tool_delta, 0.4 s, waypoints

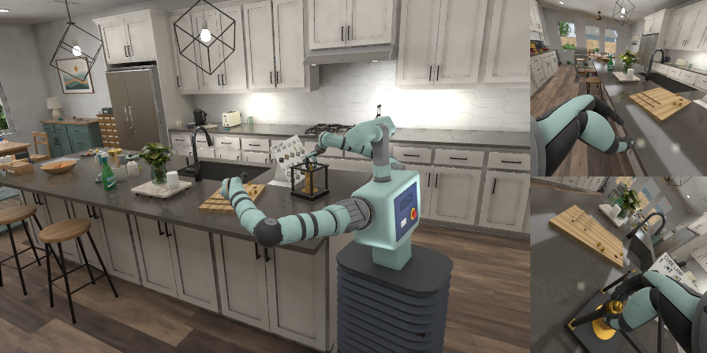R 229 581 1879, 0 100 0, -76 0 65, 24, tips 12 21 104, 20 58 105, 6 58 105. L -166 535 1375, 36 64 68, 88 0 -47, 13, tips 13 -21 104, 13 -58 106, 6 -37 62. Base. Camera 786, -2 31 95, 100 6 0

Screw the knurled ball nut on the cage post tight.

R497501501500500408501t499500500i500500500m500500500 L500500500500500500499t500501500i500501500m500500500 B500500500
